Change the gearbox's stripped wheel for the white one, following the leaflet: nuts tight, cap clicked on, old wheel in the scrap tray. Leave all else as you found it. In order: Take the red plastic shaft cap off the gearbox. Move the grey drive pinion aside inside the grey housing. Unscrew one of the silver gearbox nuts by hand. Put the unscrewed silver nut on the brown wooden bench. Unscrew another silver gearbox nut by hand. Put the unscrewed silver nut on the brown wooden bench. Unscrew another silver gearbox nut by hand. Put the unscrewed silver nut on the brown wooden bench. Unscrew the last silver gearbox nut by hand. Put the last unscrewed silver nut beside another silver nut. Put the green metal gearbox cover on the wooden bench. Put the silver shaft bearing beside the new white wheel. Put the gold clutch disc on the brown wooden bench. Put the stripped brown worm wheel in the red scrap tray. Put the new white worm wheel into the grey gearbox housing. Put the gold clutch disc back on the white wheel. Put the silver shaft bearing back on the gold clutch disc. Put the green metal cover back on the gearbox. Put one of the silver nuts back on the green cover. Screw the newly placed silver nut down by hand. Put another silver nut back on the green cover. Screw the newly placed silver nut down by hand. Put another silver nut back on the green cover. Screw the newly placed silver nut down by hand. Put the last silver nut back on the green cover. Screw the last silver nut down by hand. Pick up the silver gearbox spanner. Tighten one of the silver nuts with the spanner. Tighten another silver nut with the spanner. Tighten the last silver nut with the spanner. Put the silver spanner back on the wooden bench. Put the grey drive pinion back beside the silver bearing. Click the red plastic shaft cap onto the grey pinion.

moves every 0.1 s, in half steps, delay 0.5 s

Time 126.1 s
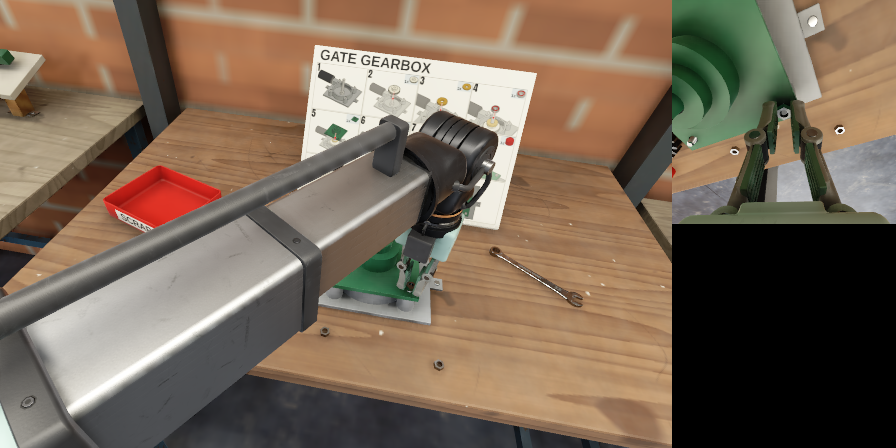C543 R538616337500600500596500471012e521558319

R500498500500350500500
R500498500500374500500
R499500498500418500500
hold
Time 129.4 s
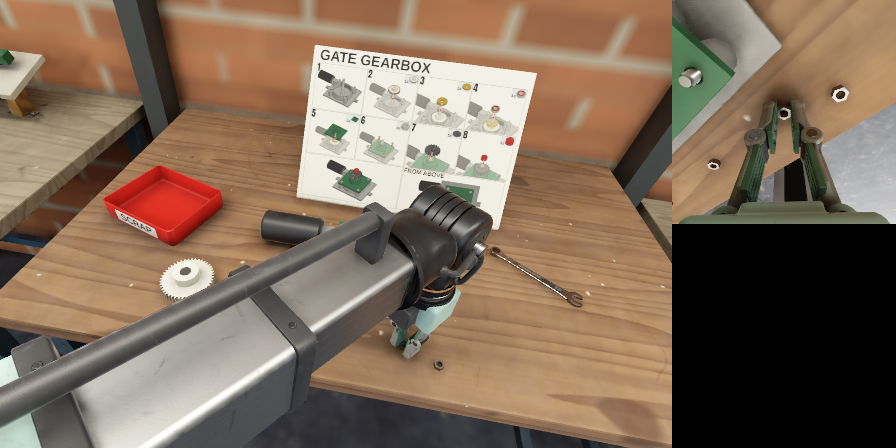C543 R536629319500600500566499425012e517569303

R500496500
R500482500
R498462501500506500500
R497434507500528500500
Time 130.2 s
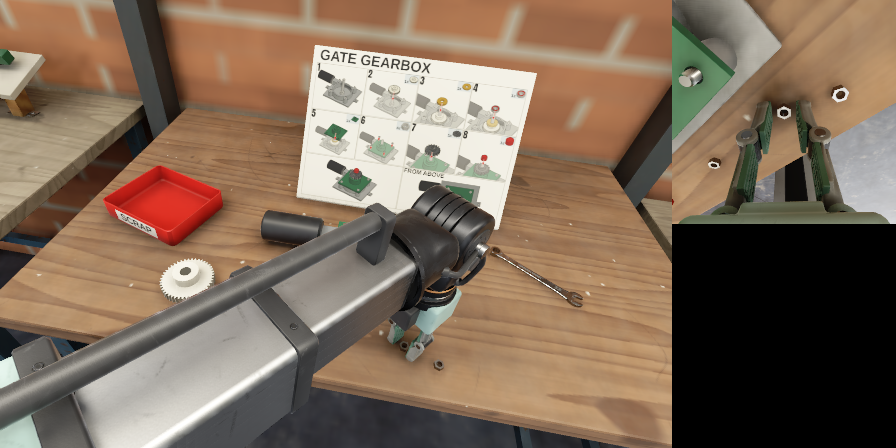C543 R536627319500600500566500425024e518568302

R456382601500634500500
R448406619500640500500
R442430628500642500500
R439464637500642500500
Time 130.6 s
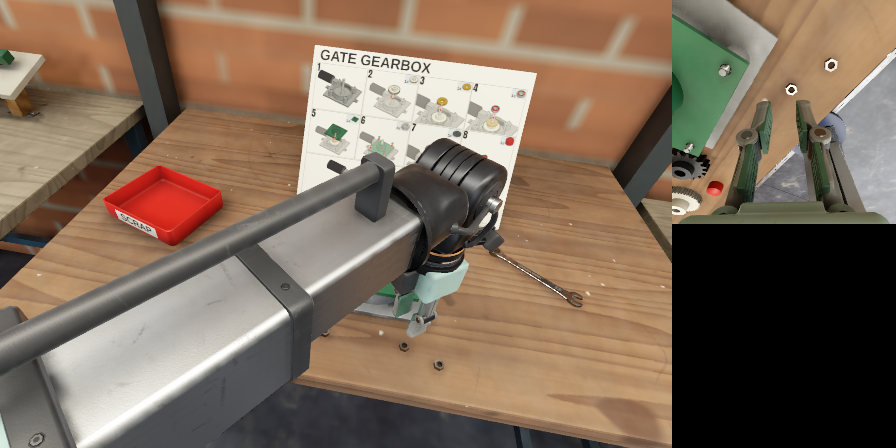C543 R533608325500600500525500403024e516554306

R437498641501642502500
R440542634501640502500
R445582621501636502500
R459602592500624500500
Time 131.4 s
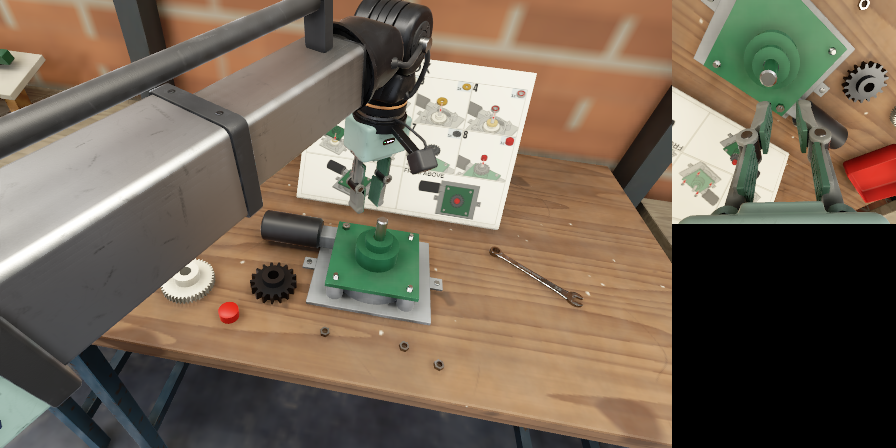C543 R516599365500600500404500471024e503542342

hold
hold
R500500500500500500500
R499504498
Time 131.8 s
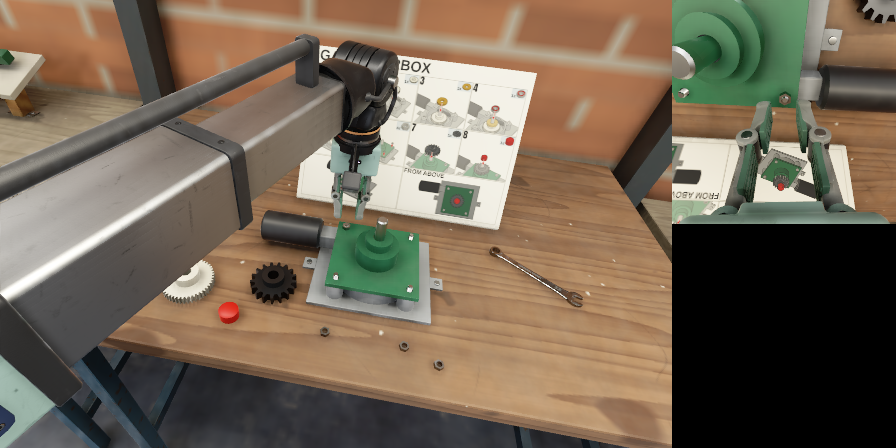C543 R514611370500600500401500513024e501554349

R499518498
R500532500
R500532500
R500524500
R500512500
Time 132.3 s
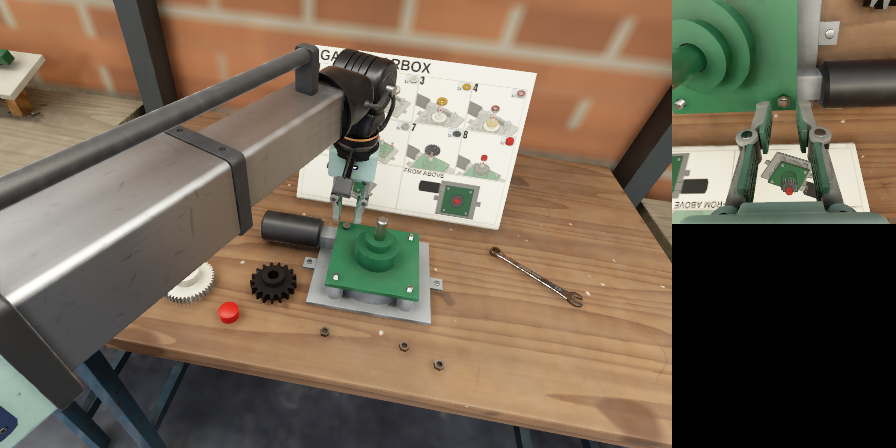C543 R514612370500600500401500515024e501555349

R500506500500500500477
hold
hold
hold
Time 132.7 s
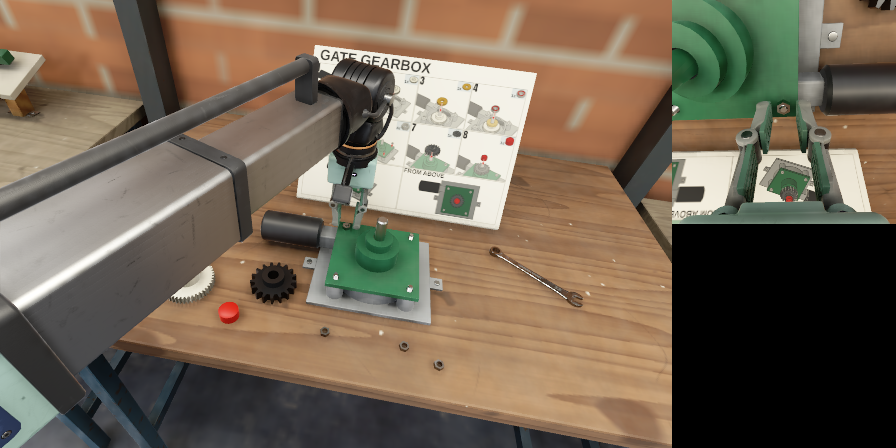C543 R514616370500600500401500515024e501559349

hold
hold
R500500500500488500500
R500500500500446500500
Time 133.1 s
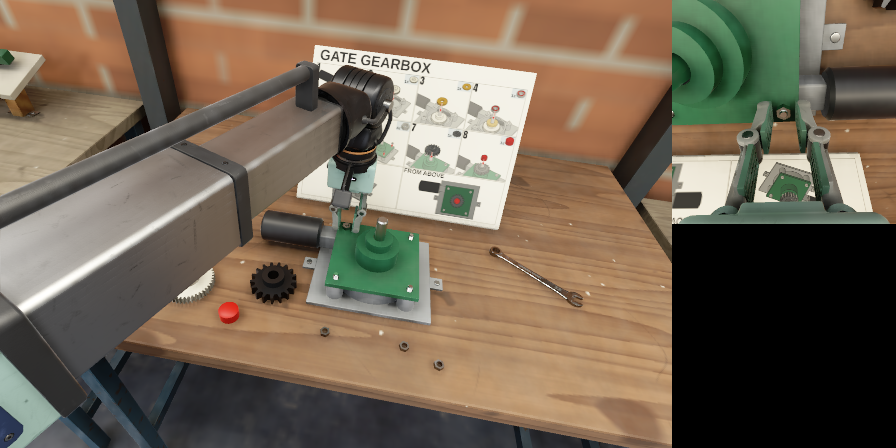C543 R514617370500600500401500515013e501560349

R500500500500398500500
R500500500500362500500
R500500500500346500500
R500500500500340500500
R500500500500340500500
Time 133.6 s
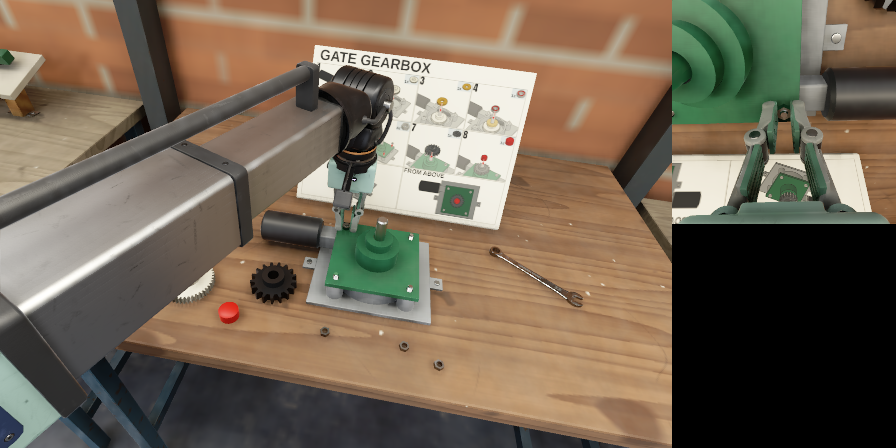C543 R514617370500600500400500507012e501560349

R500500500500338500500
R500500500500338500500
R500500500500338500500
R500500500500338500500
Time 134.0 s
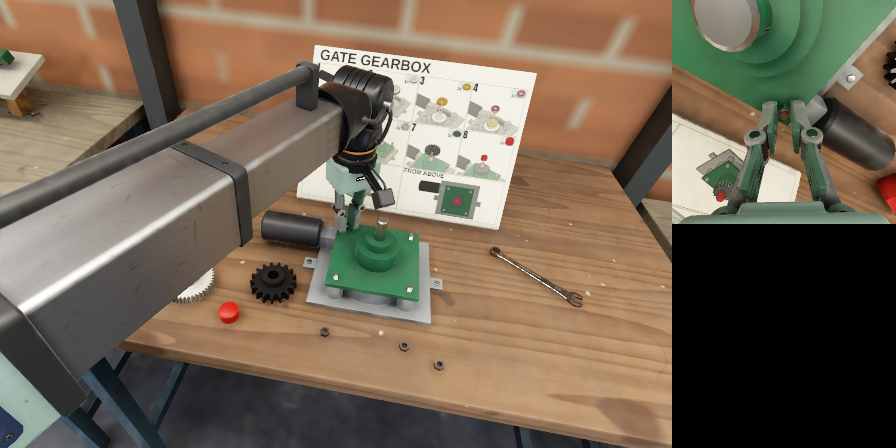C543 R514617370500600500433500426012e501560349

R500500500500338500500
R500500500500338500500
R499500498499338498500
R499500498499338498500
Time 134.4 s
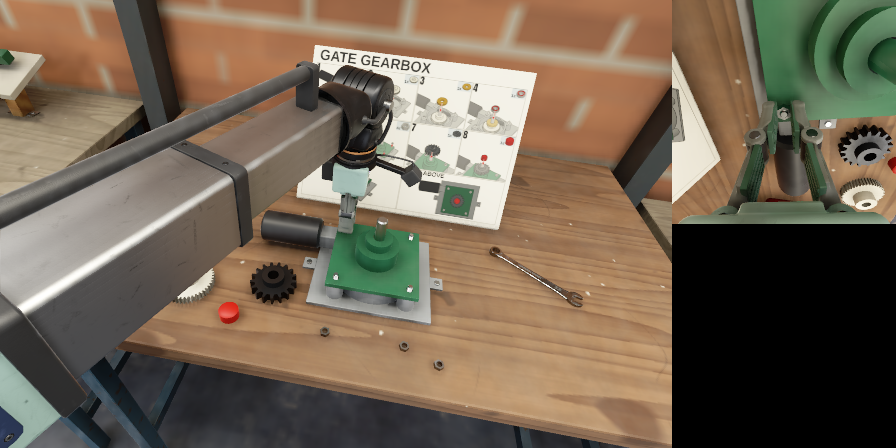C543 R514617370500600500504500400012e501559349

R499500498500338500500
R499500498500338500500
R500500500500338500500
R500500500500338500500
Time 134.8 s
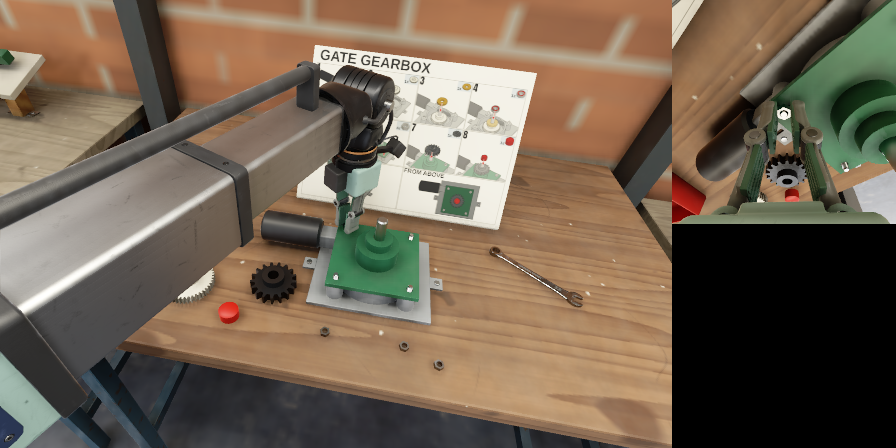C543 R514617370500600500580500440012e501559349

R500500500500338500500
R500500500500338500500
R500500500500338500500
R500500500500338500500
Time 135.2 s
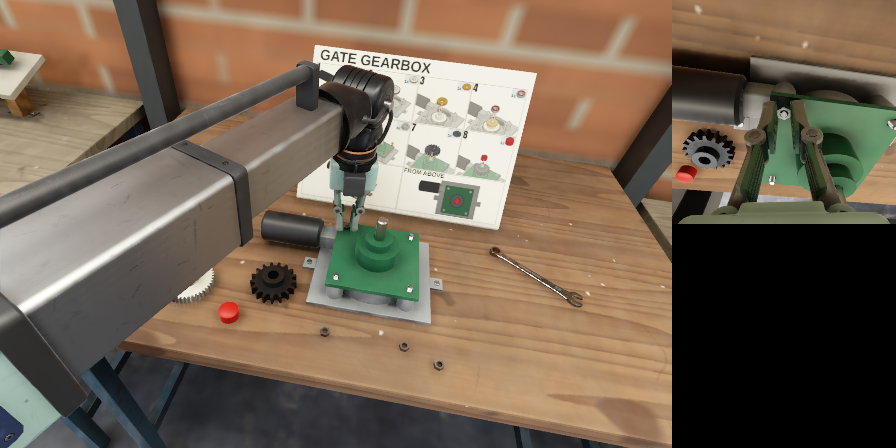C543 R514617370500600500597500525012e501559349

R500500500500338500500
R500500500500350500500
R500500500500392500500
hold
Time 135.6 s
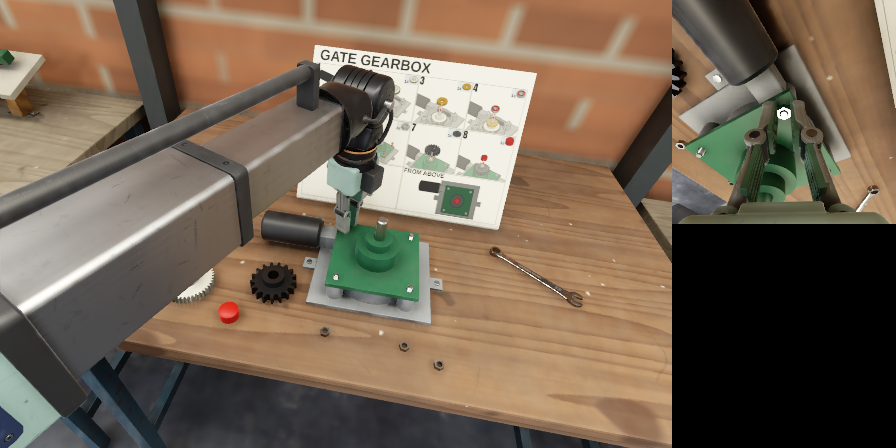C543 R514617370500600500530500595012e501559349

hold
hold
hold
R500500500500500500510
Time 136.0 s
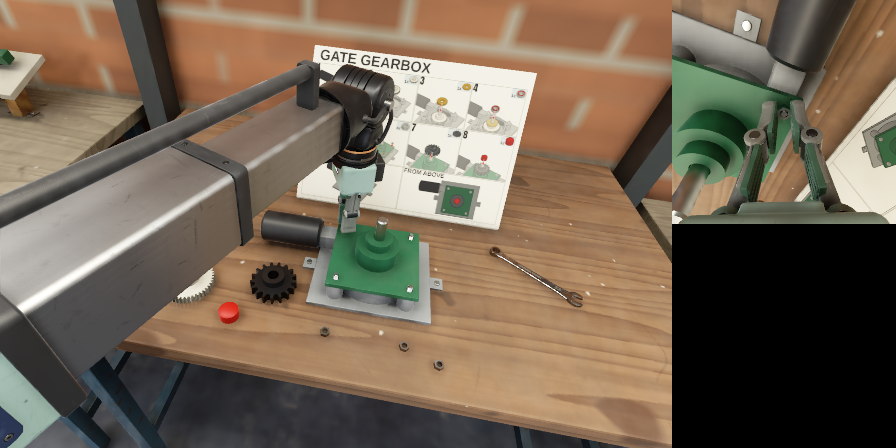C543 R514617370500600500457500590012e501559349

R500500500500500500509
hold
hold
hold
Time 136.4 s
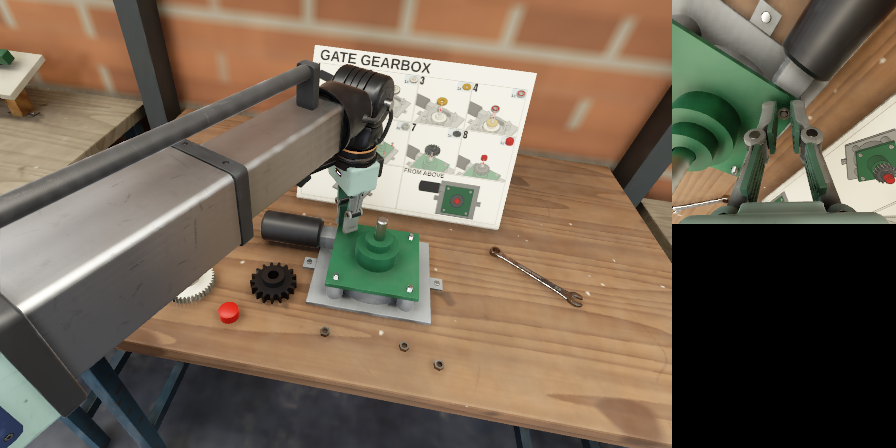C543 R514617370500600500452500588012e501559349

R500500500500530500500
R500500500500576500500
R500500500500620500500
R500500500500644500500
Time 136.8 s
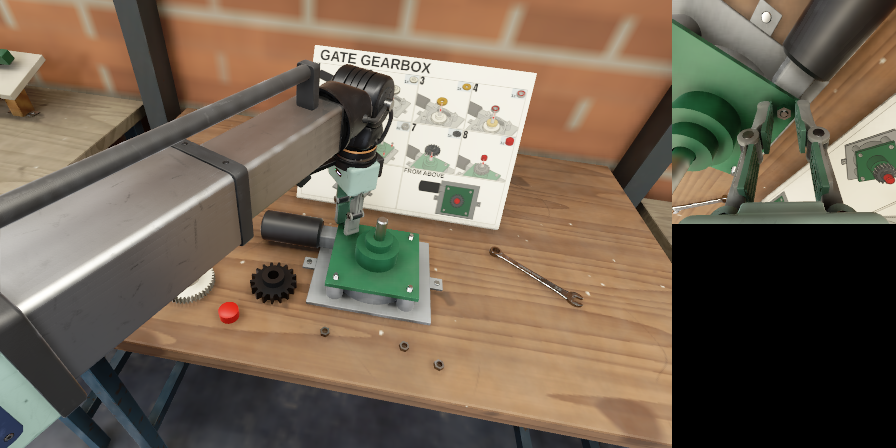C543 R514617370500600500452500588022e501559349

R500500500500654500500
R500500500500656500500
R500500500500658500500
R500500500500658500500
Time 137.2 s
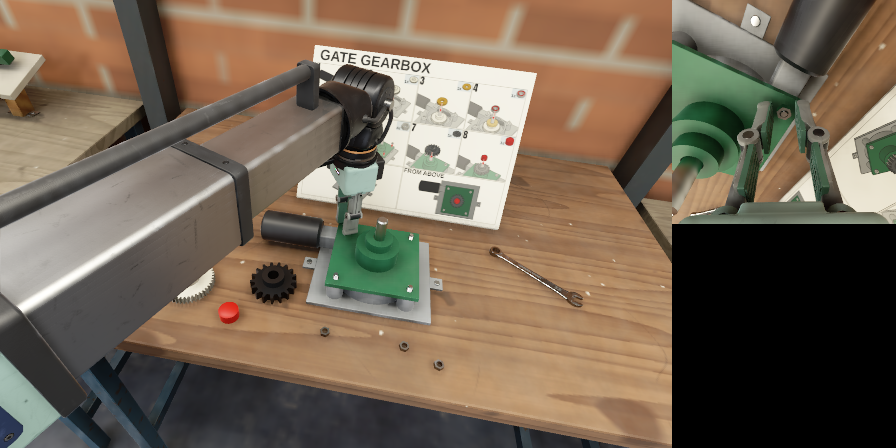C543 R514617370500600500492500600022e501559349

R500500500500658500500
R500500500500658500500
R500500500500658500500
R500500500500658500500
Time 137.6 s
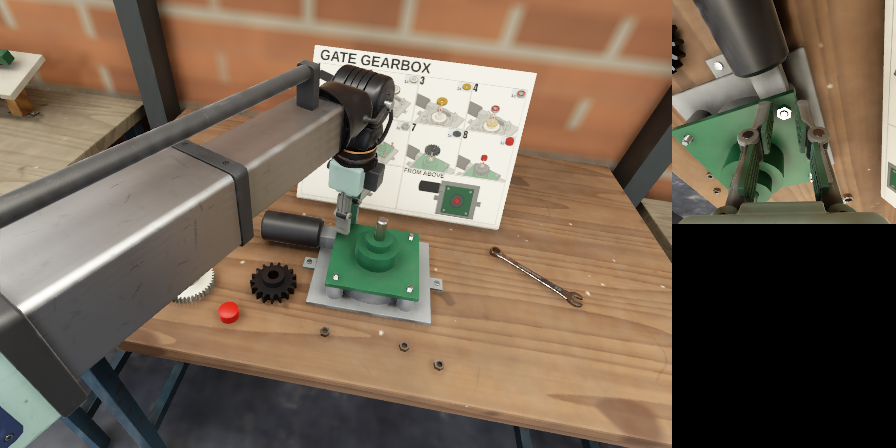C543 R514617370500600500570500571022e501559349

R500500500500658500500
R500500500500658500500
R500500500500658500500
R500500500500658500500
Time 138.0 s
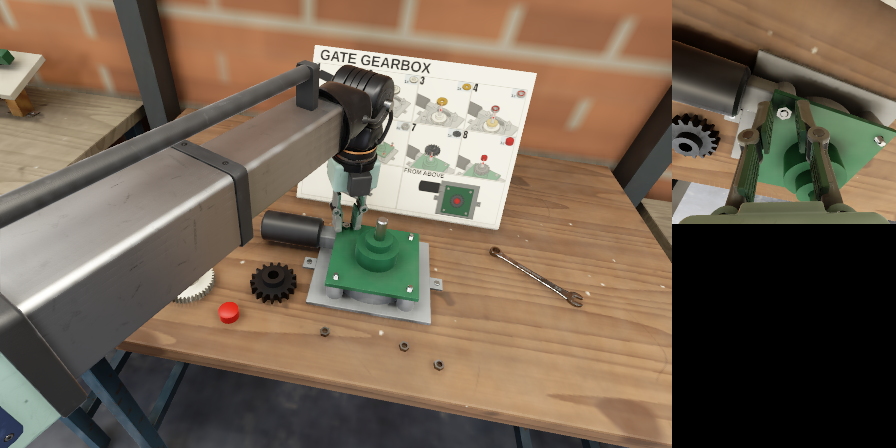C543 R514617370500600500600500503022e501559349

R500500500500658500500
R500500500500658500500
R500500500500658500500
R500500500501658502500
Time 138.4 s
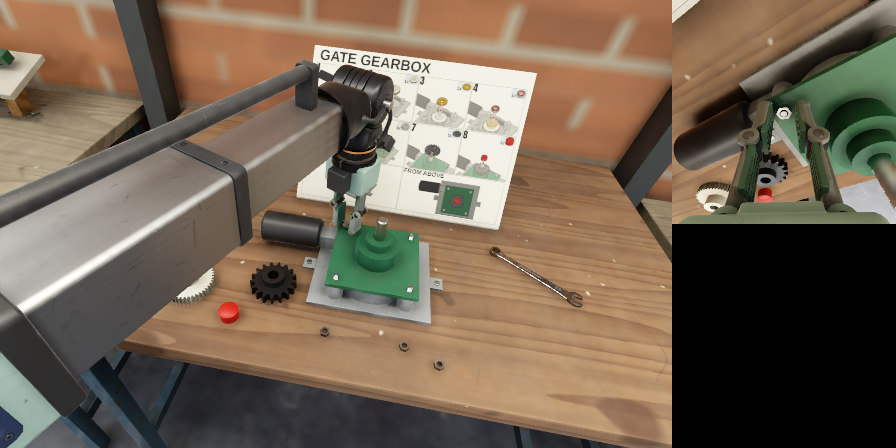C543 R514617370500600500566500425022e501559349

R500500500501658502500
R500500500500658500500
R500500500500658500500
R500500500500658500479
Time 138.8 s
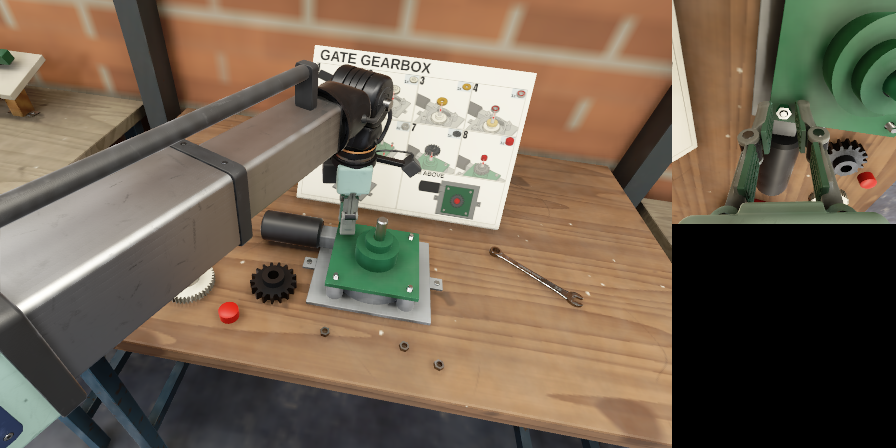C543 R514617370500600500485500401022e501559349

R500500500500628500500
R500500500500582500500
hold
hold
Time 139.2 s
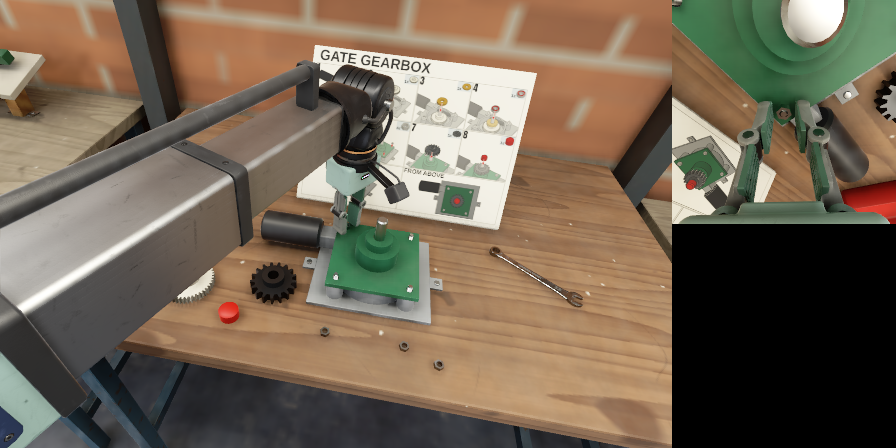C543 R514617370500600500415500447022e501559349

R500500500500474500500
R500500500500424500500
R500500500500380500500
R500500500500354500500
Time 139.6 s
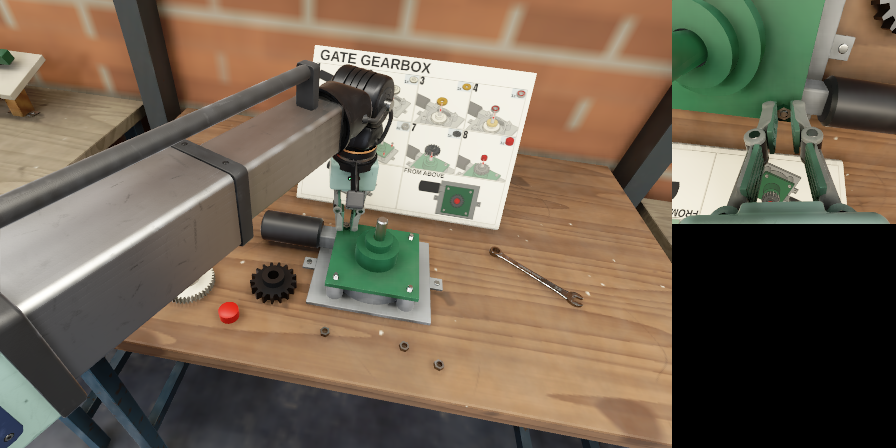C543 R514617370500600500400500501013e501559349

R500500500500346500500
R500500500500342500500
R500500500500342500500
R500500500500342500500
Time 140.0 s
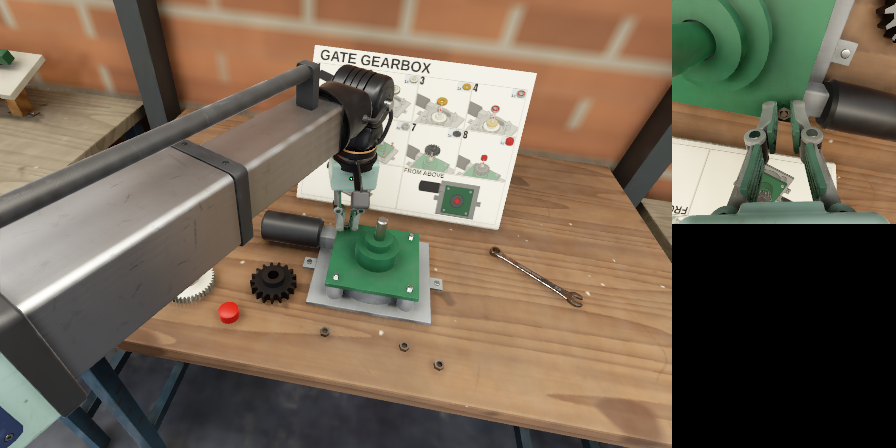C543 R514617370500600500404500471012e501559349

R500500500500342500500
R500500500500342500500
R500500500500342500500
R499500498500342500500
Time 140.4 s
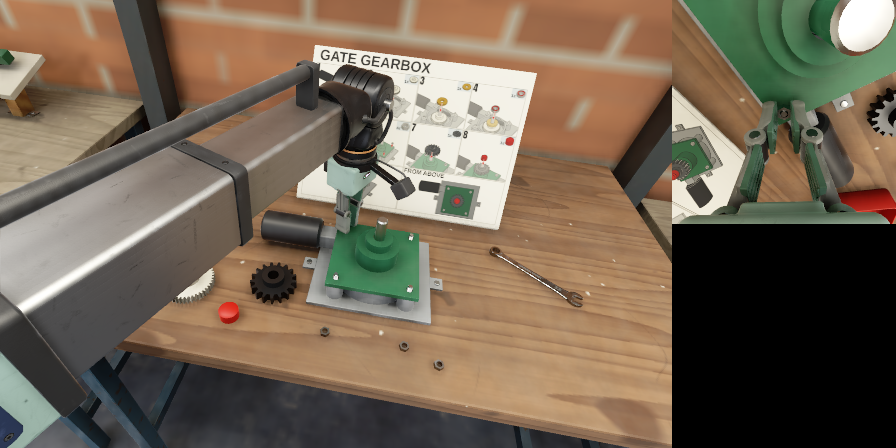C543 R514617370500600500459500409012e501559349

R499500498500342500500
R499500498500342500500
R499500498500342500500
R499500498500342500500
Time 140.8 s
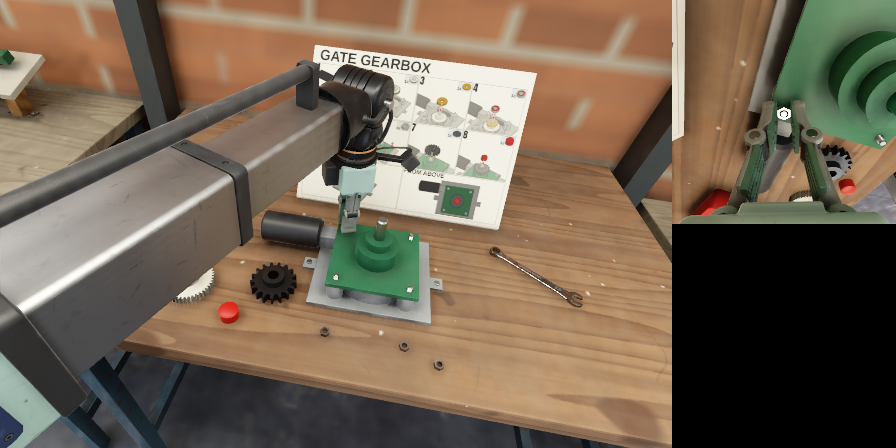C543 R514617370500600500544500410012e501559349

R499500498499342498500
R499500498499342498500
R499500498499342498500
R500500500500342500500
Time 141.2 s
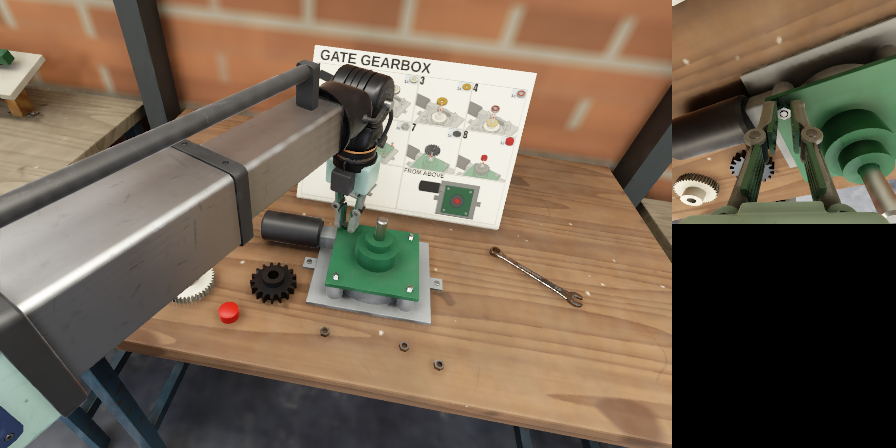C543 R514617370500600500599500486012e501559349

R500500500500342500500
R500500500500342500500
R500500500500342500500
R500500500500342500500
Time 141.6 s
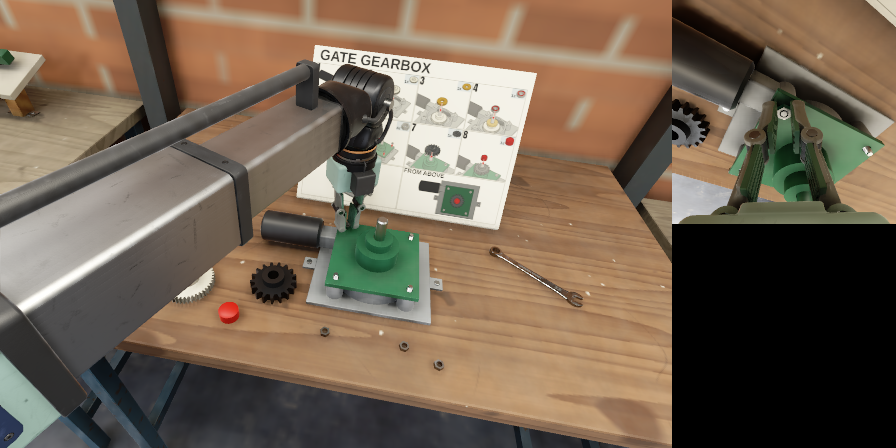C543 R514617370500600500581500558012e501559349

R500500500500372500500
R500500500500418500510
R500500500500462500509
hold
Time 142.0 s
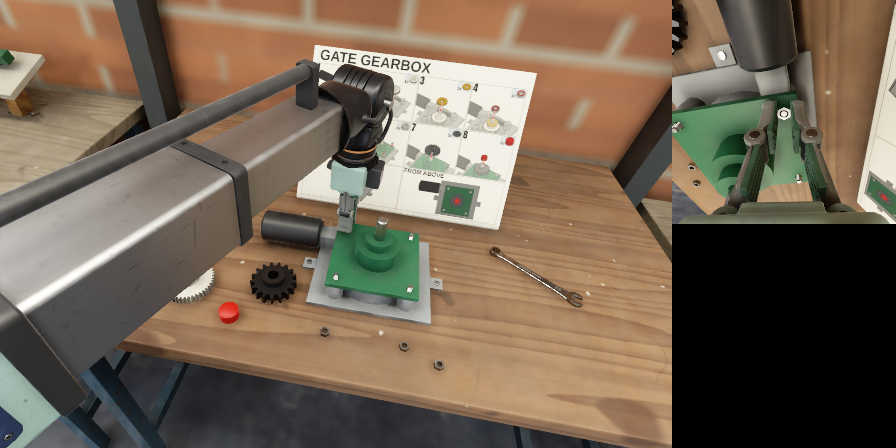C543 R514617370500600500507500600012e501559349

hold
hold
R500500500500530500500
R500500500500578500500
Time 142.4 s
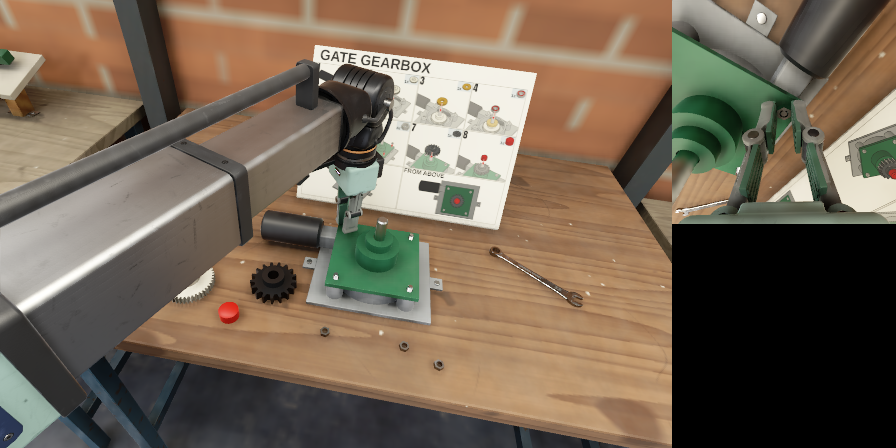C543 R514617370500600500453500588023e501559349

R500500500500620500500
R500500500500644500500
R500500500500654500500
R500500500500656500500
